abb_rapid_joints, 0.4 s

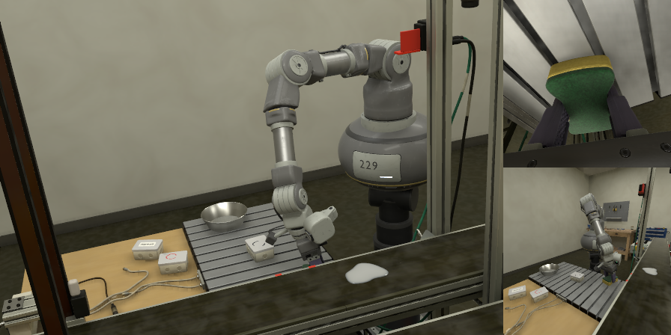R joints 28 78 28 84 -28 36 -113, 518 -30 24, -14 24 -96, -87 -49 0, 47. Torso joints 231. Camera 1720 556 853, -79 -50 -36, -49 86 -11
MoveAbsJ [28.1,78.0,27.6,83.7,-28.1,36.2,-113.1], vmax, fine, tool0;
g_MoveTo 47.1;
Set_torso [230.7];

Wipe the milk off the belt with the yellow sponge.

MoveAbsJ [28.8,74.4,28.4,86.5,-27.6,37.2,-112.5], vmax, fine, tool0;
g_MoveTo 44.7;
